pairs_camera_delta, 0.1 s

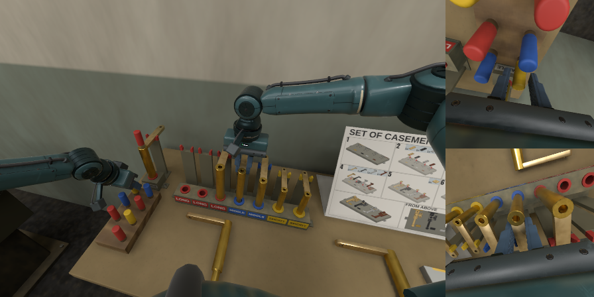R 60 59 544, -1 77 63, -97 -16 18, 20. L -306 125 623, 10 43 90, -97 -14 18, 33. Base. Camera 571, 0 -77 -64

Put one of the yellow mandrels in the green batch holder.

R: position x=-1 y=-1 z=-2 rotation rx=-0.1 ry=-0.1 rz=+0.0 grip=-20 | L: position x=+0 y=+1 z=+1 rotation rx=+0.1 ry=+0.0 rz=+0.0 grip=-33 | base forward=+0 left=+0 turn_left=+0.0
